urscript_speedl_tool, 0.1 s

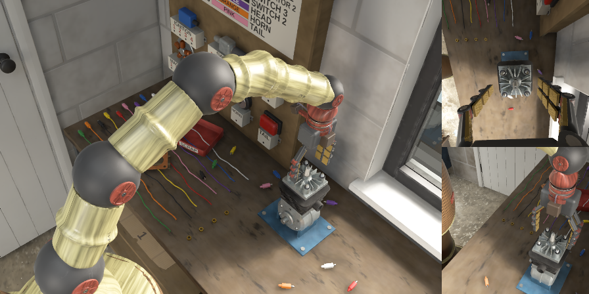R 261 1037 893, 0 100 1, 76 0 65, 104. Base. Camera 1306, 1 73 68, 100 -2 0

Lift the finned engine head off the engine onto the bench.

speedl(in_tool([0.001, 0.000, 0.095, 0.00, 0.00, 0.00]), a=5)
rq_move(53)
set_base([0.000, 0.000, 0.00])
